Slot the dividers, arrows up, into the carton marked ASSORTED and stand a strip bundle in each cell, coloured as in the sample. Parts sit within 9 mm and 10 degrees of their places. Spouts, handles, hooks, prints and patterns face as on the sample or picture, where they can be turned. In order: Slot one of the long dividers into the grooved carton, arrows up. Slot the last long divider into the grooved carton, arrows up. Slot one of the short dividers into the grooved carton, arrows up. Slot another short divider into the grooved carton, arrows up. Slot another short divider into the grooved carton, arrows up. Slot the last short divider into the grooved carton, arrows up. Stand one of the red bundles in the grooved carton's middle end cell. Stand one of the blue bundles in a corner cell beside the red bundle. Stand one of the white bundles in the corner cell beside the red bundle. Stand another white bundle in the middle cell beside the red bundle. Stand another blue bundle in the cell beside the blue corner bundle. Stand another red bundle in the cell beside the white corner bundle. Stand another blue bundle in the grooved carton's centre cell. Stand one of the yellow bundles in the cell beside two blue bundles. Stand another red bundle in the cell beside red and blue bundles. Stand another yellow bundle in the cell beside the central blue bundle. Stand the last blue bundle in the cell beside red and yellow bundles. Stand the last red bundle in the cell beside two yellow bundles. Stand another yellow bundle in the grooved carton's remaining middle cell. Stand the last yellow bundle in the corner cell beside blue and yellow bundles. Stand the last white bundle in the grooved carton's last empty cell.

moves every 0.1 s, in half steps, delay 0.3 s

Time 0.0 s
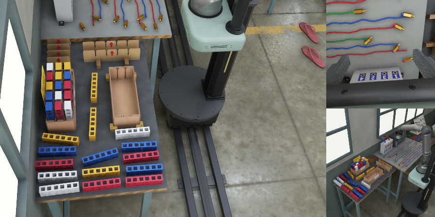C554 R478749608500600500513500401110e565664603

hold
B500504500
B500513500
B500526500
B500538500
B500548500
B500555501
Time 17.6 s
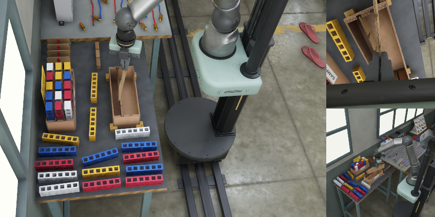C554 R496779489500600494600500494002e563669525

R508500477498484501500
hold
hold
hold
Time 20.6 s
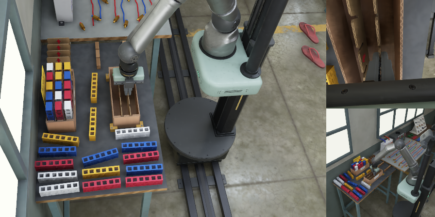C554 R498803480500600500599500513017e553678511

R500494500
R500468500
R495444503500504500500
R476446514500516500500
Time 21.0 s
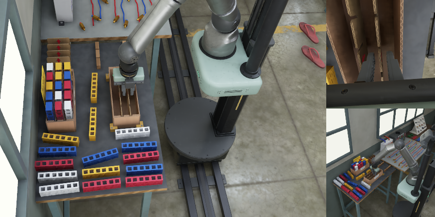C554 R498803480500600500599500513020e553678511

R454462525501528498503
R442478530501534498500
R439490534500538500500
R439496534500538500500e476518490
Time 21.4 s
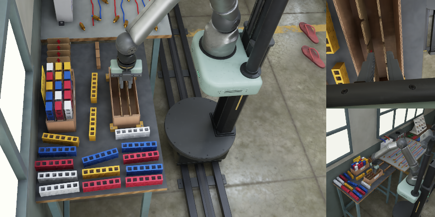C554 R493792483500600500600500501023e555676515

R439496536500538500500e474518489
R440496532501536502500e470518494
R439496534501538502500e469520498
R439496534500538500500e468522498
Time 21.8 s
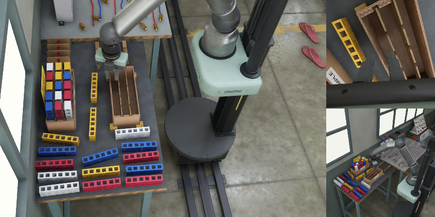C554 R480790491501600500596499472023e549679514

R439496534500536500500
R439496534500536500500
R441496534500538500500
R439496534499538502500
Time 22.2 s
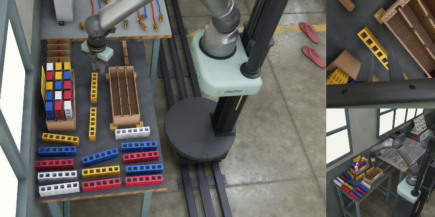C554 R466789498500600501584500446023e542684513

R439496534499538502500
R441496534500538500500
R439496534500536500500
R439496534500536500500
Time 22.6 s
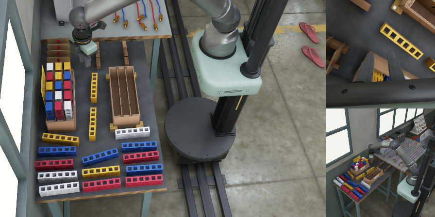C554 R453788506500600501565500424023e534690514

R439496534499538502500
R439496534499538502500
R442496532500536500500
R447498529500534500500
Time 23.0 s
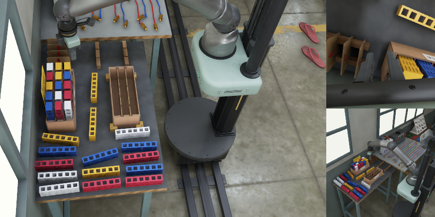C554 R439787513500600500540500408023e524699516

R454498525499528502500
R473498516499516502500
hold
hold
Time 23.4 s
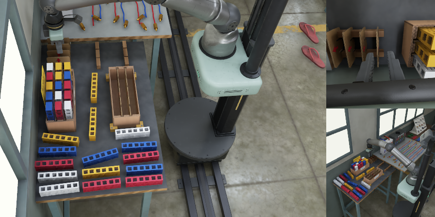C554 R427786520500600500516500401023e516709519

hold
R499524498
R499550496
R499560498e491524487
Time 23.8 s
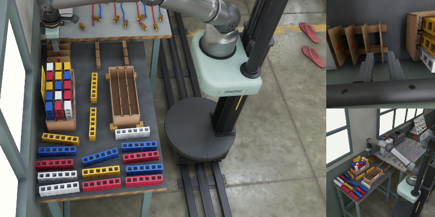C554 R426786520500600500513500401023e515709520

R500554500
R500548500
R500540500
R502524501
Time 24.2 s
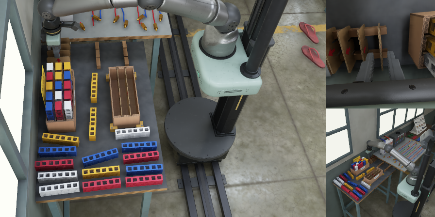C554 R426798520500600500513500401023e513714518

R500508500
hold
R500500500500500500477
hold
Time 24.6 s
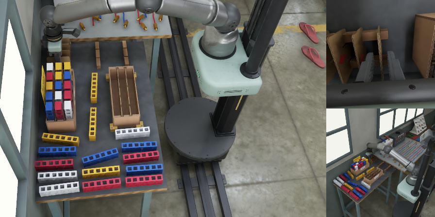C554 R426804520500600500514500401023e512716517

hold
hold
hold
hold
R500476500
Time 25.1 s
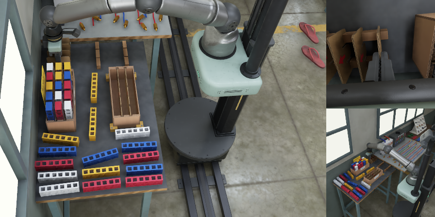C554 R426804520500600500514500401002e512716517

R502448499
R513428489
R525422477
R540420465
R552428458
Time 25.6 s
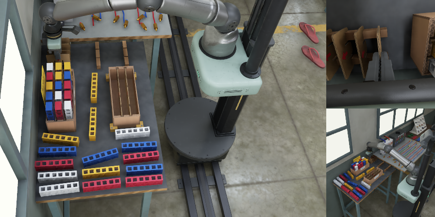C554 R427796520500600500513500401002e515711518

R558432453
R560434452
R563438448e560452476
R566448447
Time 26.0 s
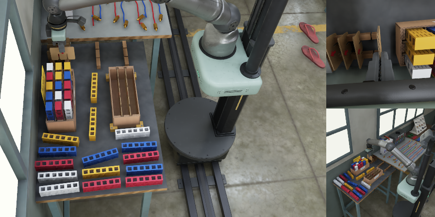C554 R436779512500600500513500401002e526698514

R569476442
R574504439
R576520437
R576524437
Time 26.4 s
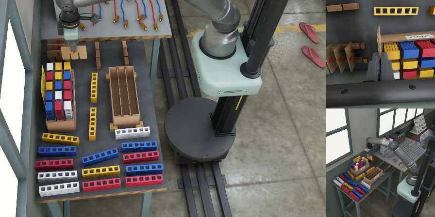C554 R451767500499600500513500401002e540687509

R574524437
R574526437
R576526439
R576526439
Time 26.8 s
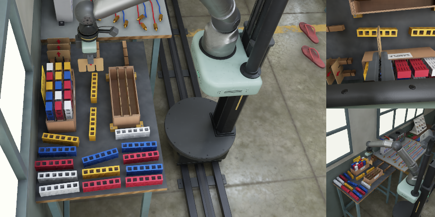C554 R468771486500600500513500401002e552682506

R576526439e541494478
R572526440
R561522450
R545514464
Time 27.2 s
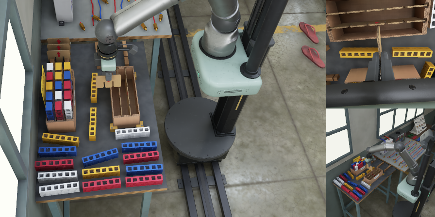C554 R485777473500600500514500401002e562679502

R524508481
hold
hold
hold
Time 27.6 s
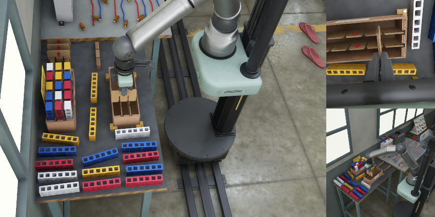C554 R497781463500600500514500401002e567679500

R498514501
R498528501
R500532500
R502532501
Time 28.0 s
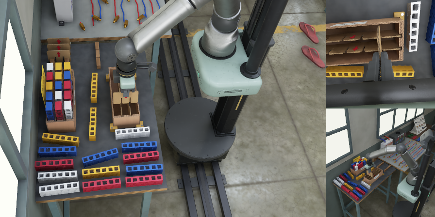C554 R497782463500600500513500401002e566679499

R500542500
R500554500
R499562502
R499560502
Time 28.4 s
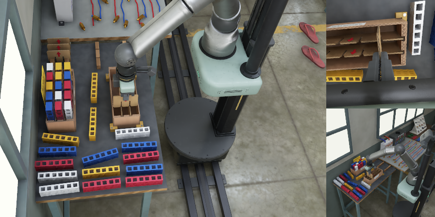C554 R497789463500600500514500401002e564681497

R499548502
R501534502
R500518500
hold
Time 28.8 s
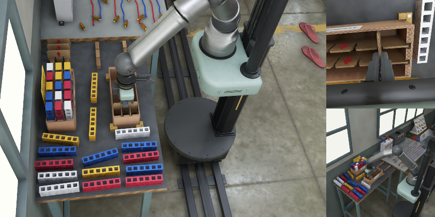C554 R497801463500600500513500401002e560686493

hold
R500506500
R500504500500500500518
R500502500
hold
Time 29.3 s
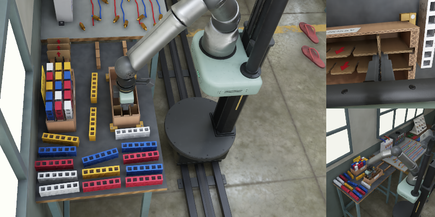C554 R497803463500600500513500401002e559686493

hold
R500496500
R500474500
R495450503
R474440520
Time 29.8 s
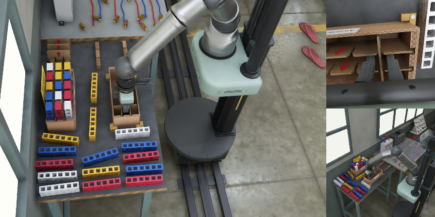C554 R497803463500600500513500401020e560686493

R452448539500500500503e492490521
R434462553
R427476557
R424484563
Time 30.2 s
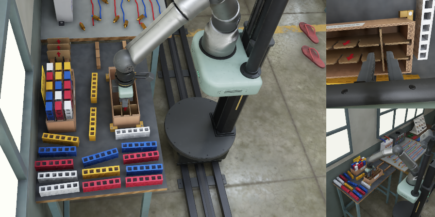C554 R493793466500600500513500401020e560683497

R424484563
R424482563
R424484563
R424482561
